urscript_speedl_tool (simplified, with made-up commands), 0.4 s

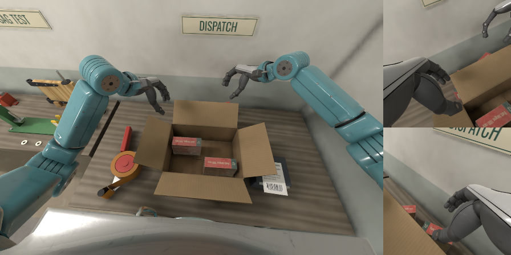R 148 390 466, -44 90 -2, -24 -9 97, 56, tips 15 11 124, 21 82 125, 4 82 125. L -98 378 372, 39 92 -8, -11 -4 -99, 56, tips 15 -11 125, 21 -82 126, 4 -83 125. Base. Head 5 54. Camera 605, 0 81 58, 100 0 0

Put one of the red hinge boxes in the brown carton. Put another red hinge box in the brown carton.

right: speedl(in_tool([-0.089, 0.058, 0.116, -0.01, 0.00, 0.02]), a=5)
right: rq_move(96)
right: set_thumb([0.000, 0.000, 0.000])
right: set_index([0.000, 0.000, 0.000])
right: set_middle([0.000, 0.000, 0.000])
left: speedl(in_tool([0.001, 0.001, -0.001, 0.00, 0.00, 0.00]), a=5)
left: rq_move(106)
left: set_thumb([0.000, 0.000, 0.000])
left: set_index([0.000, 0.000, 0.000])
left: set_middle([0.000, 0.000, 0.000])
set_base([0.000, 0.000, 0.000])
set_head([0.00, 0.00])
